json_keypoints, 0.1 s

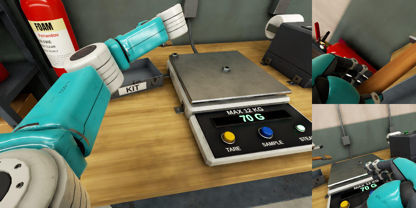R 312 -63 188, -11 94 -33, 95 19 23, 63, tips 10 -8 81, 14 69 82, 3 70 83, -8 70 80, -19 69 68. L 426 439 162, 15 49 -86, -2 -87 -50, 18, tips 9 -16 82, 14 -44 83, 3 -44 83, -7 -44 81, -19 -42 72. Head 46 42. Camera 107 61 334, 51 53 -68, 72 -70 0
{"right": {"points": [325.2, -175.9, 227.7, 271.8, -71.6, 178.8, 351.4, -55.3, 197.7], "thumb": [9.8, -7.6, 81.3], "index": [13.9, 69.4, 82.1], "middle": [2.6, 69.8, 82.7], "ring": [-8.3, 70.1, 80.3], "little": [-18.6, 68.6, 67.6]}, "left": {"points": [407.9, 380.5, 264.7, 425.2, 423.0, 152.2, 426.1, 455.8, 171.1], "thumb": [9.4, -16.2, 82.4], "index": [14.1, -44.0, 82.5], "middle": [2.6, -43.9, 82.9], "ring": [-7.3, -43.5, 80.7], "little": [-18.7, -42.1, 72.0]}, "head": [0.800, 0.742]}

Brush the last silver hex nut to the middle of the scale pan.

{"right": {"points": [325.1, -176.0, 227.7, 271.8, -71.6, 178.8, 351.4, -55.4, 197.8]}, "left": {"points": [407.6, 381.8, 264.6, 425.0, 431.2, 156.0, 425.6, 451.0, 167.6], "thumb": [9.3, -31.2, 78.3], "index": [13.9, -36.5, 80.4], "middle": [2.9, -41.8, 82.5], "ring": [-8.0, -41.5, 80.0], "little": [-18.7, -40.4, 72.1]}}
